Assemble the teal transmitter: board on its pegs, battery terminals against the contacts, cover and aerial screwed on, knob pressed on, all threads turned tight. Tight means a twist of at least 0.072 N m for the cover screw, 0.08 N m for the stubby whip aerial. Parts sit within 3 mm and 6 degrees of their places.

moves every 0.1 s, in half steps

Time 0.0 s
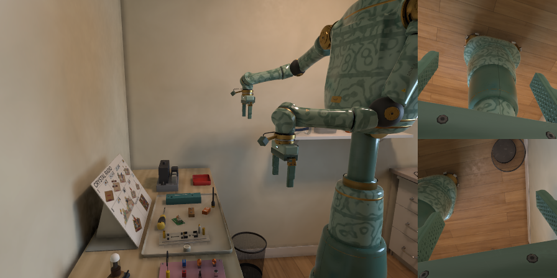C511 R558546643500600501485499599110e628475638 L565579463500600500485500599110e637519450

hold
L482486501496506509500
L454466505487514520500
L428446509478524536500
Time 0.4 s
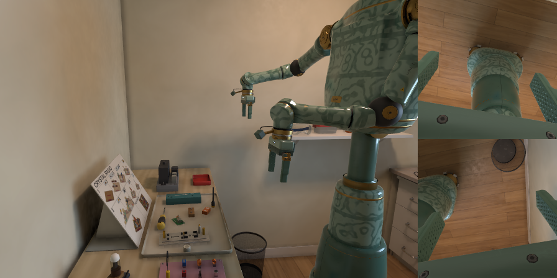C511 R558546643500600501485499599110e628475638 L560575464492600496489503599110e636519450

L413432513469534549500
L416430520464546555500
L425434527461556559500
L442440534464564558500
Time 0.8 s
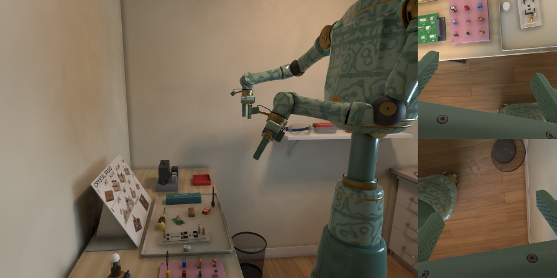C511 R558546643500600501485499599110e628475638 L541559469445582481519534592110e633518443

R501498498 L457444541469572555500e494486411
L469442545479580549500e489472394
L479434549486584542500e481458388
L495424546497586530500e473438383
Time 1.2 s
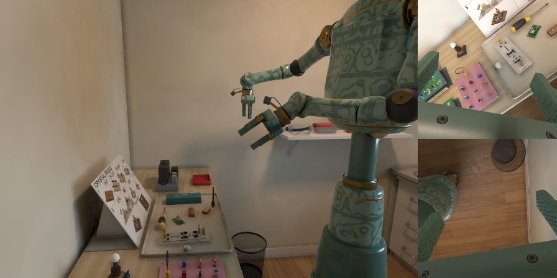C511 R558546643500600501485499599110e628475638 L535546479419557512550559564110e630512423

L515418536506584515500e462414377
L527420517511566498500e458398389
L531430495510544483500e460398413
L532440481506526472500e466402432
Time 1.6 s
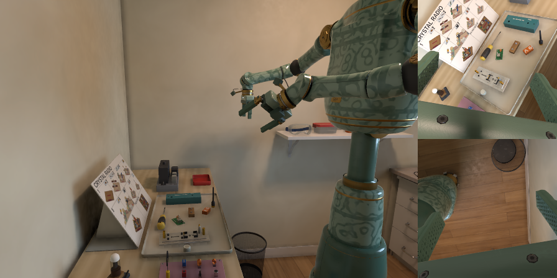C511 R558546643500600501485499599110e628475638 L541530481434558548575552541110e622493400

L530450473501512466500e469408447
L531456461495502459500
L534458451491496456500
L541456438483492452500
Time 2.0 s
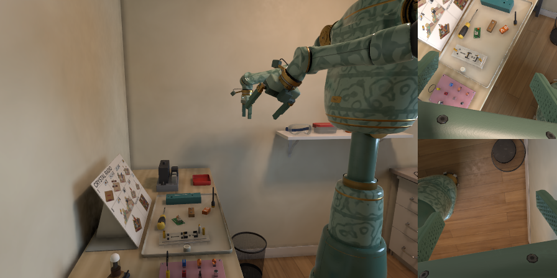C511 R558546643500600501485499599110e628475638 L548521472454576545587530539110e617475391

L548452429478486449500
L555448416473480445500
L562444404469474445500
L559438394470468450500
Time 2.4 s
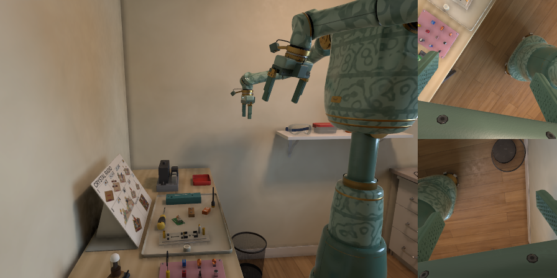C511 R558546643500600501485499599110e628475638 L560510454481596522586505550110e616457386

L550432385471464459500
L545430382473462465500
L541426384477460473500
L530434395485462484500
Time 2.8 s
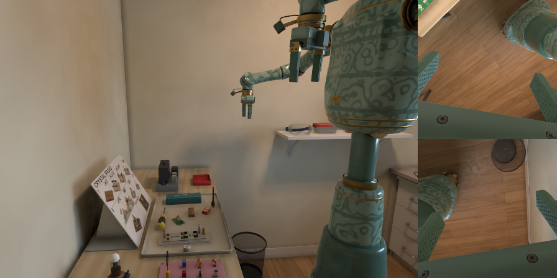C511 R558546643500600501485499599110e628475638 L569495429499600503569498572110e622442380

L514446411489466494500
L503466440494478501500
L500484473497490500500
hold
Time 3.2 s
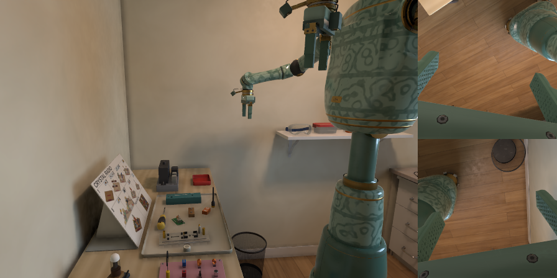C511 R558546643500600501485499599110e628475638 L570489419499600500559500581110e629438377

hold
hold
R501500498
R498502489497500500500
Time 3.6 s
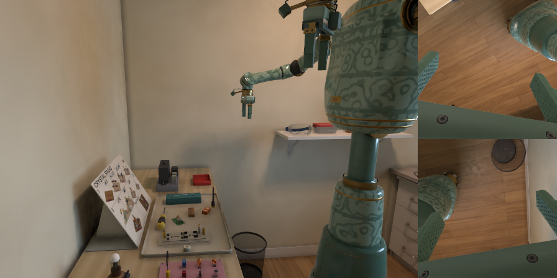C511 R558546643500600501485499599110e628475638 L570489419499600500559501581110e629438377

R495508474493500500500
R491516458490500500500 L500500500
R485520439486500499500e482520487
R478522419481498498500e474524481
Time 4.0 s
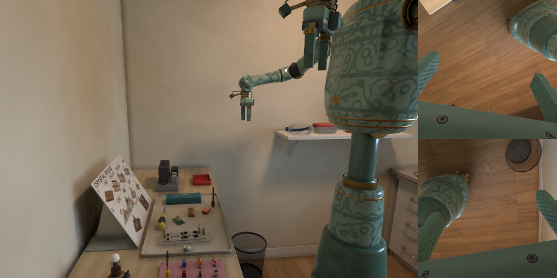C511 R555550632501600492485508598110e626478635 L570489419499600500559501581110e629438377

R471520401478496499500e466530475
R465516382477494498500e459532467
R459508365474490498500e450532460
R452498347474486498500e439528455
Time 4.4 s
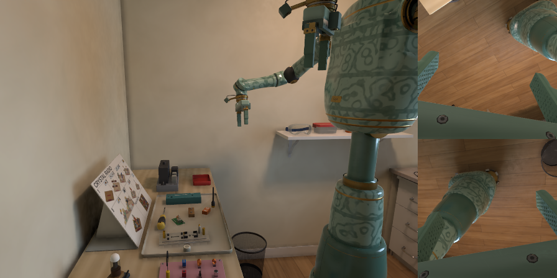C511 R547553605504597474480526594110e617485628 L570489419499600500559501581110e629438377

R450486333474482498500e431522449
R450468326476480499500e423512443
R454452321480476500500e418500436
R459438320484472501500e412488430
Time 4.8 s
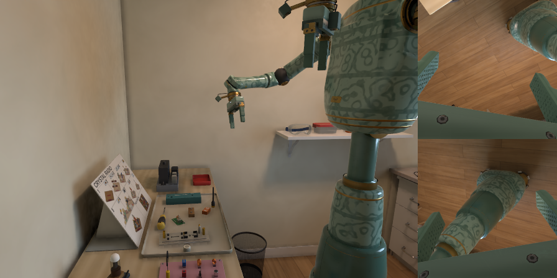C511 R537546567510591460465541584110e601488616 L570489419499600500559501581110e629438377

R466426325489470502500e412474424
R474418337492468504500e413460423
R484412351498466506500e417444424
R491410368507468508500e424430424
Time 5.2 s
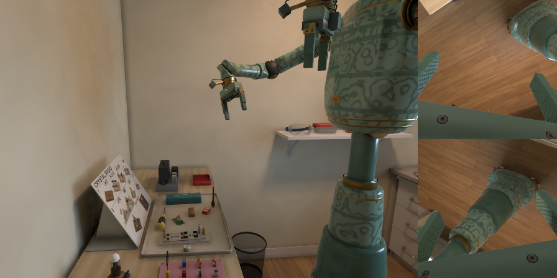C511 R531528533518590461445542572110e582479599 L570489419500600500559501581110e629438377

R496410385512470511500e434422424
R500414403515472514500e446418428
R503420422518476513500e457414433
R503426440520480513500e469414437
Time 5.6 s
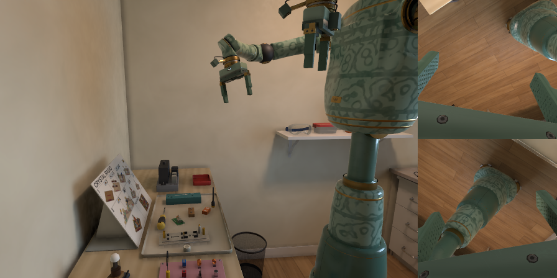C511 R531511513515596476428527564110e569462583 L570489419500600500559501581110e629438377

R502432454521484516500e479416444
R502438467521488516500e485420449
R499446477519490514500e492432457
R498454486518494513500e499442467
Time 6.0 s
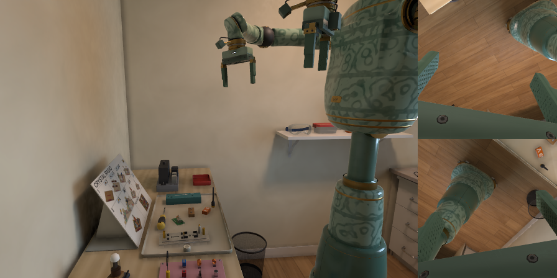C511 R531498506506600492421509560110e566445572 L570489419499600500559501581110e629438377

R497464490514496511500e501450471
R499474494511496508500e503466480
R500480497508498506500e502476484
R500490500e502486494
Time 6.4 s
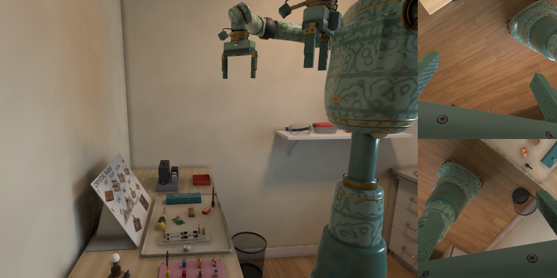C511 R530493505500600500419500559110e567436567 L570489419499600500559501581110e629438377

hold
hold
hold
hold
B502500500
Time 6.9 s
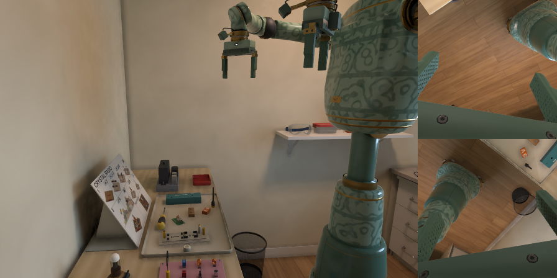C511 R530493505500600500419500559110e567436567 L570489419499600500559501581110e629438377

B505499499
B507498499
B509498499
B512498499
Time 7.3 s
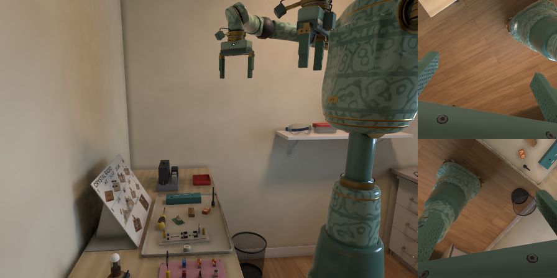C511 R527493506500600500419500559110e564436567 L566489419499600500559501581110e626438377

B514497498
B516496498
B518496498
B520496498
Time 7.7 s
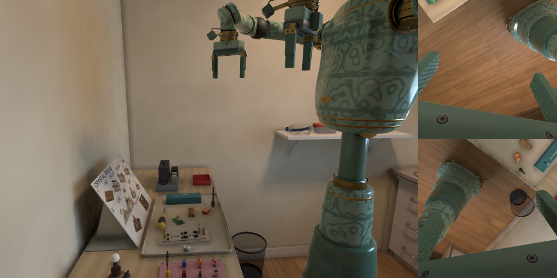C511 R520493507500600500420500560110e557436568 L558489420499600500559501580110e618438378

B521496498
B523495498
B524495497
B525495497
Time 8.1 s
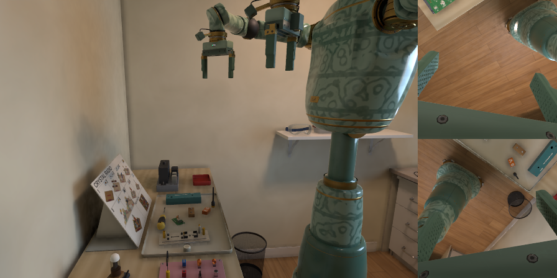C511 R509493508500600500420500560110e548436570 L547489421499600500560501580110e607438379

B526494497
B527494497
B527494497
B526495497
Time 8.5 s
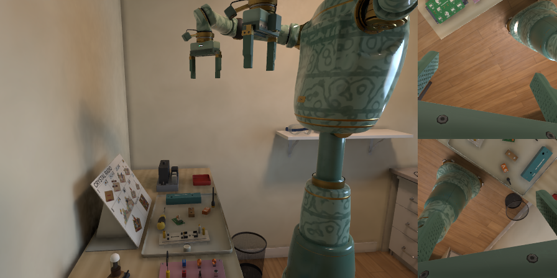C511 R497493511500600500421500561110e536436571 L534489423500600500561501579110e594438380

B526495497
B526495497
B525494497
B524494497
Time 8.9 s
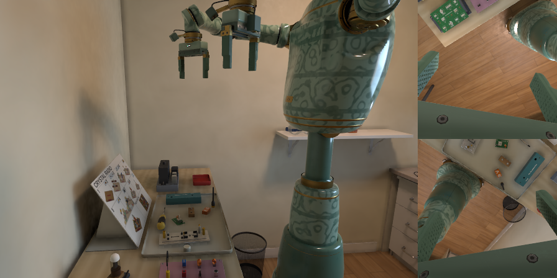C511 R486493513500600500421500562110e526436573 L522489425500600500561501579110e581438381

B523495497
B522496498
B521496498
B519496498
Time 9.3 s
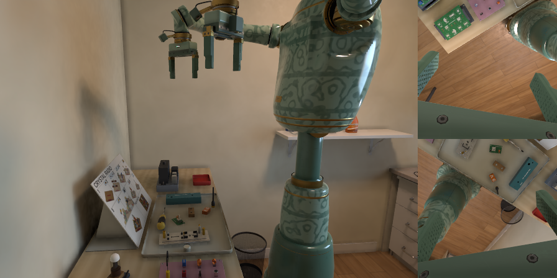C511 R476493514500600500422500562110e516436575 L512489427500600500562501578110e571438382

B516496498
B514497498
B513498498
B511498499
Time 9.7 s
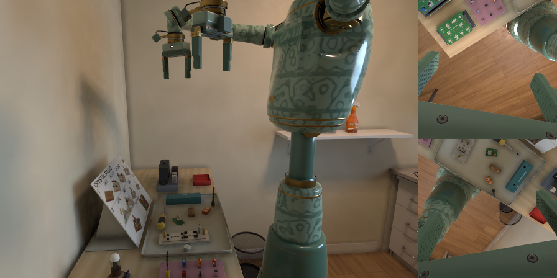C511 R470493516500600500422500563110e510436576 L505489428500600500562501578110e563438383

B508498499
B505499500
hold
hold
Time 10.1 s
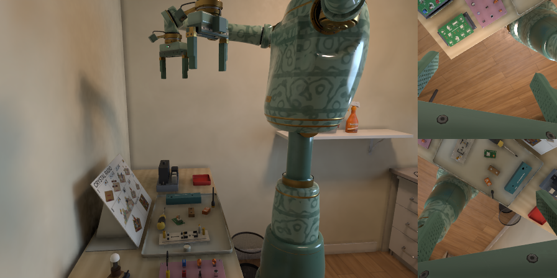C511 R468493516500600500422500563110e507436576 L503489428500600500562500578110e561438383

hold
hold
hold
hold
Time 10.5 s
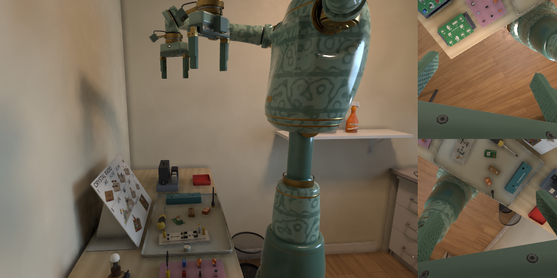C511 R469493516500600500422500563110e508436576 L504489428499600500563501578110e561438383

R500502500 L500502500
R502508501e500512500 L502508501e500510500
R503518500e499522502 L503518500e499522502
R502528501e499532502 L503528500e500530500
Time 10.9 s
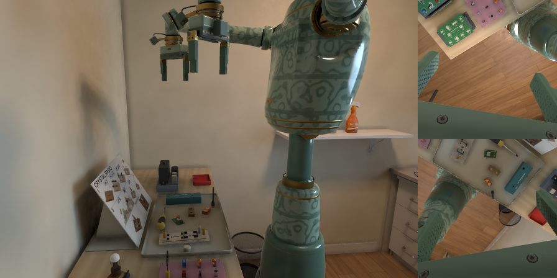C511 R469496516500600500422500563110e507438576 L504492428499600500563501578110e561440383

R500536500e499538502 L500536500e500538500
R502546501e499546502 L500546500e500544500
R500544500e500546500 L500546500e500544500
R502544501e500548500 L502544501e500546500
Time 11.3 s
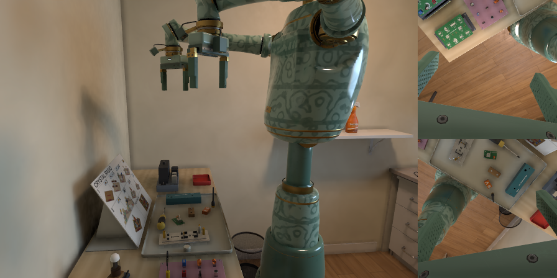C511 R468506516500600500422500563110e507448576 L504502428500600500562501578110e561449383

R503544500e500546500 L502542501e500546500
R503546500e500546500 L502544501e500548500
R500544500e500546500 L502544501e500548500
R500546500e499548502 L500546500e500548500
